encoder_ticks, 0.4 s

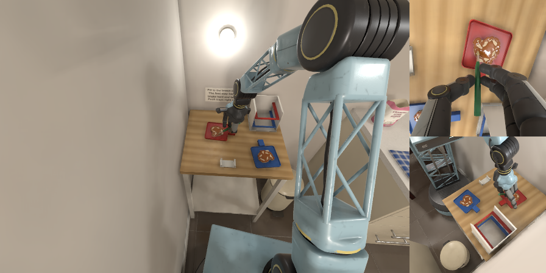R joints -10 36 11 106 -2 30 4, 708 234 81, 12 13 -98, 95 26 15, 9, tips 0 -17 175, 30 11 177, 0 15 178, -30 100 174. Torso joints 514. Camera 14 220 811, 62 14 -77, 22 -98 0
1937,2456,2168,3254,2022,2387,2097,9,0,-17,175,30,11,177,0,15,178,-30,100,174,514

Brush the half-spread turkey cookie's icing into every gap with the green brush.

1904,2456,2162,3252,2021,2386,2126,0,0,-14,174,30,11,177,0,10,176,-30,101,173,514
